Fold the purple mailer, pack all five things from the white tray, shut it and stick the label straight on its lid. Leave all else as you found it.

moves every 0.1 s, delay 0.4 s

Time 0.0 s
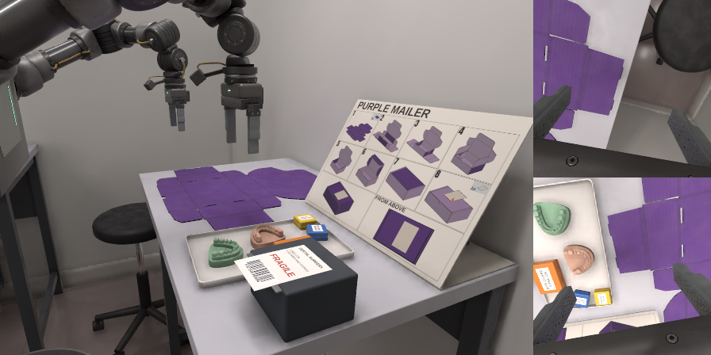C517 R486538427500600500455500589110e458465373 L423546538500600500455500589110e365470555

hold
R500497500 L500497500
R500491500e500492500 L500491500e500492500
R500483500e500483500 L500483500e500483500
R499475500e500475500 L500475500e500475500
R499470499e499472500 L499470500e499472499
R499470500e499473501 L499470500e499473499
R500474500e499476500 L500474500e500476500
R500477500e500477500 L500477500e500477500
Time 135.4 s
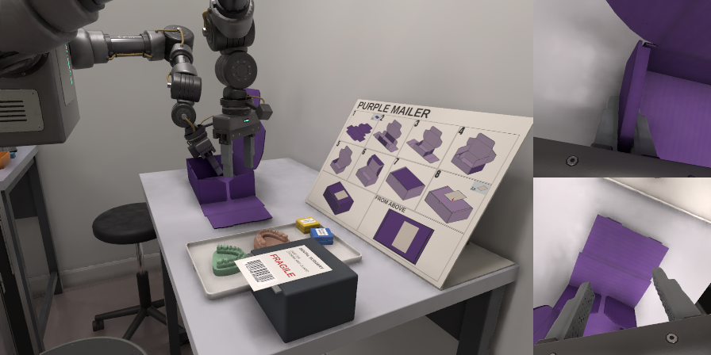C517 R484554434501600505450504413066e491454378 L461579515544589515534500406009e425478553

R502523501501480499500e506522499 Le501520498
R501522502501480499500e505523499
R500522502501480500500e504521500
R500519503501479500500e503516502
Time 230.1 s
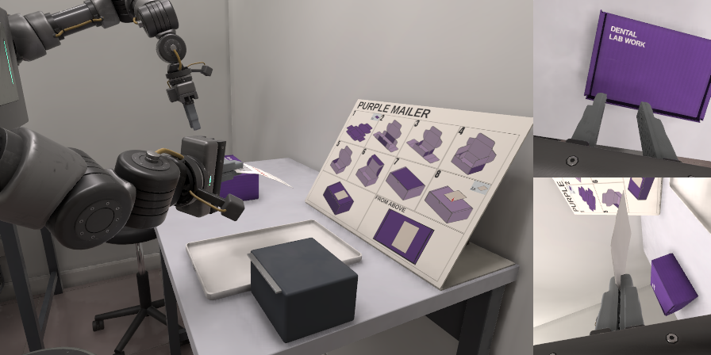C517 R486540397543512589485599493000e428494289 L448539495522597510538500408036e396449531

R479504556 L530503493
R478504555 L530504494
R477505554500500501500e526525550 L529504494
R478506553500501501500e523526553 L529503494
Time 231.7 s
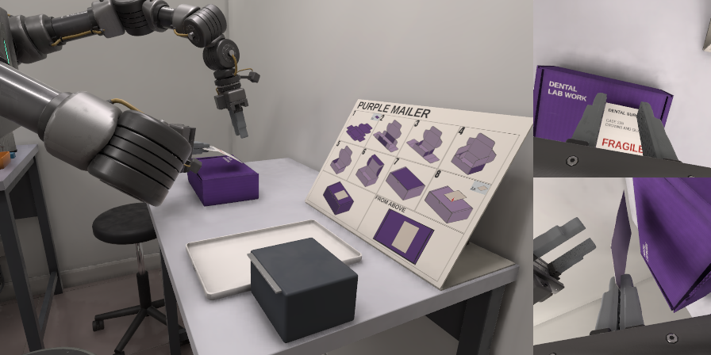C517 R458548475545516588481598492000e459527357 L482543487522597510538500408036e411460503

hold
R500500501
L499499501
L499499501
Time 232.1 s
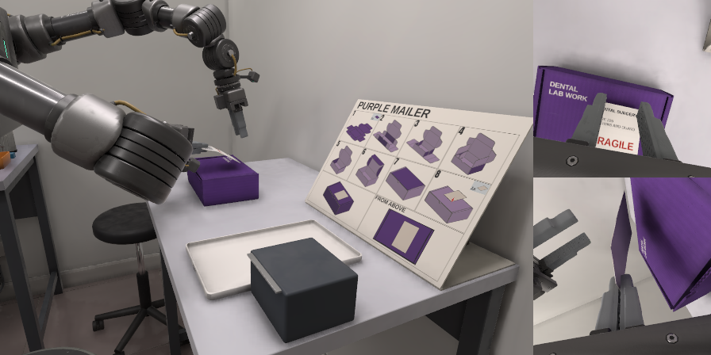C517 R457549477545516588481598492000e459528361 L482543488522597510538500408036e411460504

hold
hold
hold
R503510502502500496500 L496514499497501505500
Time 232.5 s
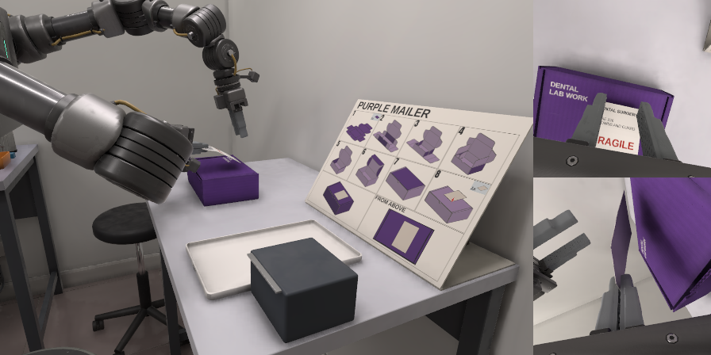C517 R457549478545516588481598492000e459528361 L482542488522597510538500408036e411460504

R507520503504500492500 L493527497495501510500
R506526503505500488500 L491538496494500513500
R504520501505500488500 L493536495495500513500
R500514500504500490500 L494532497497500509500
R499508499503500493500 L497525498
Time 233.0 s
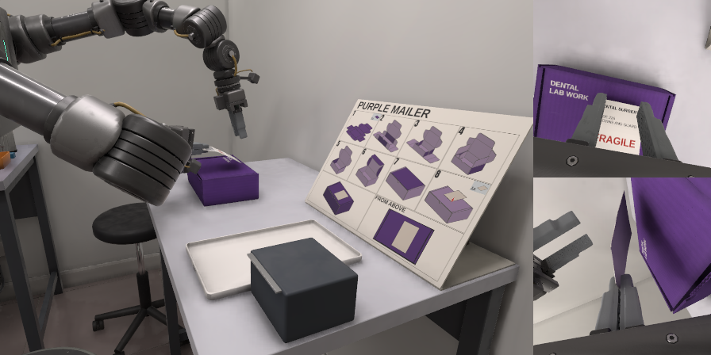C517 R458550478545513588484598493000e458529361 L481545488519598508538500407036e411461504

R499504500 L499518500
L500513500
L500509500
L500507500
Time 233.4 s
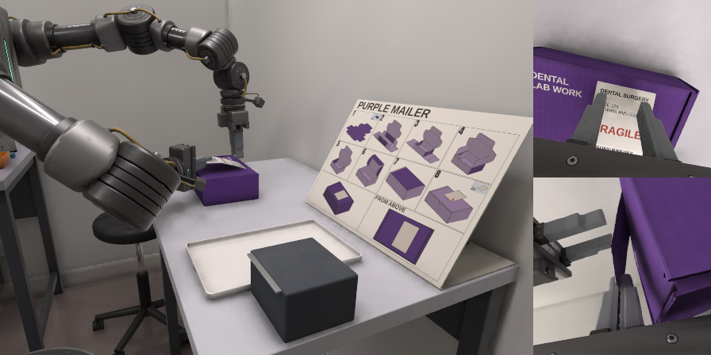C517 R459558479546502589498600499000e453538363 L478558486504600502538500407036e415473496

L500505500
R500500500500500500514 L500505500
R500499500500500500508
hold
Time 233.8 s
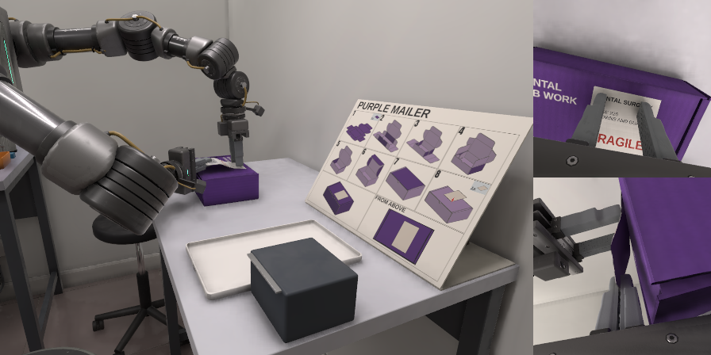C517 R459559479546500589500600500000e452540363 L478563486504600502538500407036e415477496

hold
hold
R500500500
R499500498
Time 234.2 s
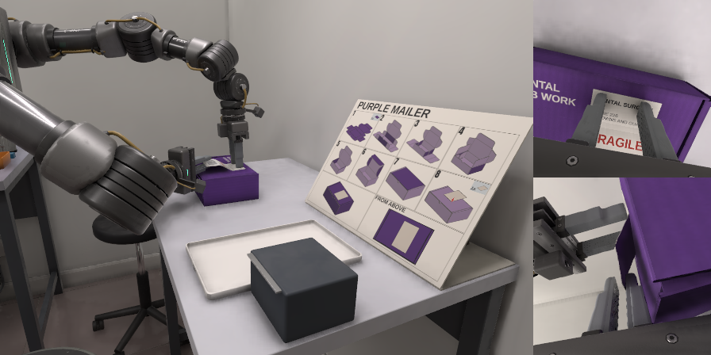C517 R459558478546500589500600500006e452540363 L478564486505600502538500407036e415478495

R493500486e499501491
R485501476500500501500e496504483
R469507478497500507500e492511487
R460513491495500513500e488516500
R468516504493500516500 L500503500
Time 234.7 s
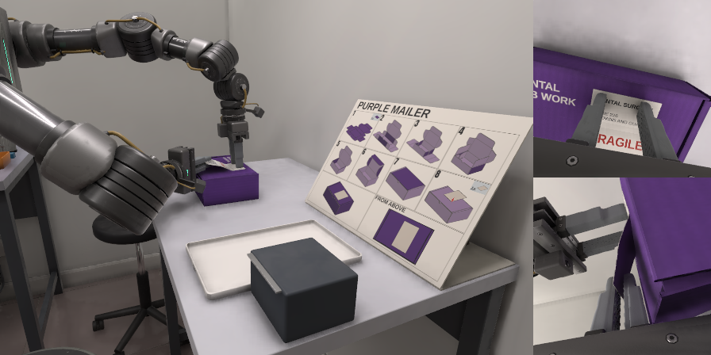C517 R459558478546500589500600500007e452540363 L478564486505600502538500407036e415478495

R485515508493500516500
R497514508493500516500
R500513507494500514500
R503510506496500509500
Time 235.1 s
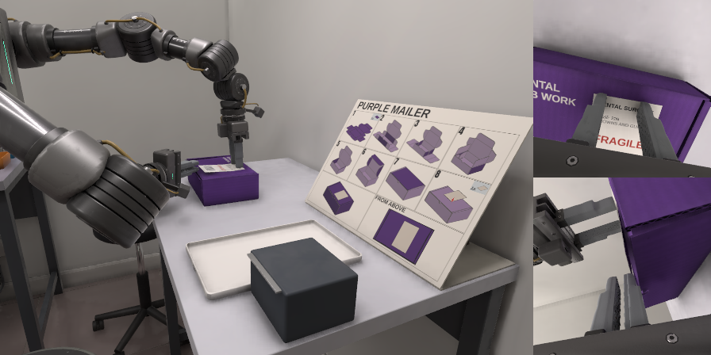C517 R449561471546507589492600497006e450543359 L478564486505600502538500408036e415478496

R505508504498500504500
hold
R503503501
hold
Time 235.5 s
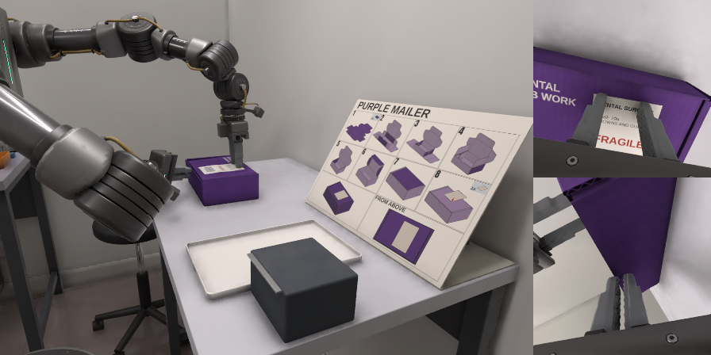C517 R445566474543523587472595488006e451541361 L478564486505600502538500407036e415478496

hold
L496503498
L487503495499500501500
L480504492
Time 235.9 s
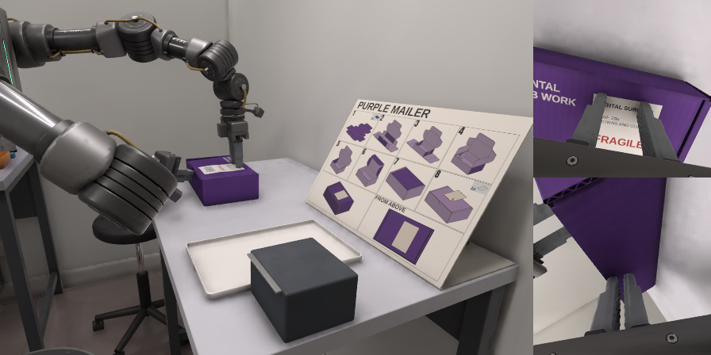C517 R446568475542526587468594487007e452539362 L478564486505600502538500407036e415478496

L476504490499500502500
L475503490499500503500
L475502489
L476503489499500502500
L476503490499500502500
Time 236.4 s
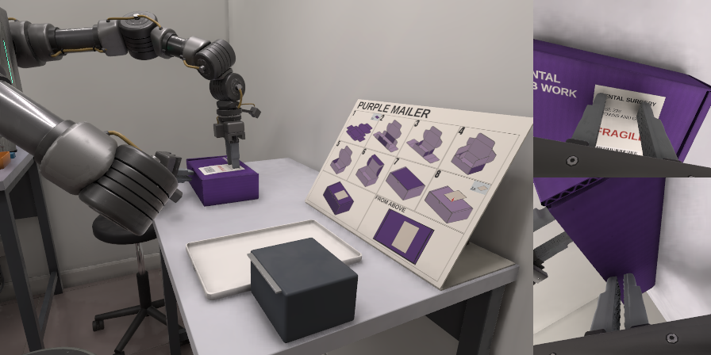C517 R446568475542526587468594487007e452539362 L475564485505600502538500407036e414476501

L477503491499500502500
L476503490
L480502492499500502500
hold
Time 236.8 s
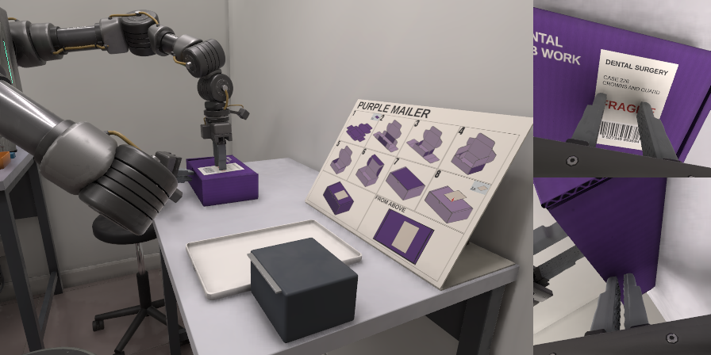C517 R446568475542526587468594487006e452539362 L466565481502600501538500407036e413474507

hold
L500502500
L500502500499500501500
hold
